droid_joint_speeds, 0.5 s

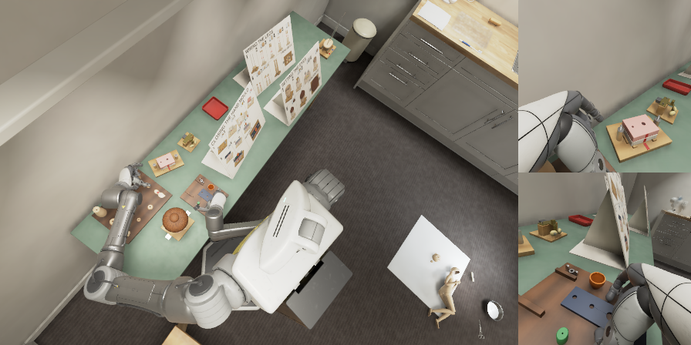R joints -7 -1 -55 90 -47 -97 133, 390 -50 781, 33 9 -94, 26 -97 0, 29, tips 15 19 122, 17 83 124, 7 47 80, -11 43 72. L joints 40 41 -63 84 68 -24 38, 672 115 865, -16 -57 -80, -96 27 0, 63, tips 10 3 134, 16 -105 135, 7 -47 80, -11 -43 71. Torso joints 865. Base. Camera 147 204 2151, 12 -37 -92, -69 -70 19

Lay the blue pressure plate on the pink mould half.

[0.00, 0.00, 0.00, -0.01, 0.00, 0.00, 0.00, 0.78, 0.002, 0.010, -0.001, 0.000, -0.010, -0.001, 0.000, 0.000, 0.000, 0.000, 0.000, 0.000, 0.00, 0.00, 0.00, -0.01, 0.01, 0.00, 0.00, 0.39, 0.000, 0.000, 0.000, 0.000, 0.000, 0.000, 0.000, 0.000, 0.000, 0.000, 0.000, 0.000, 0.000, 0.000, 0.000, 0.000]
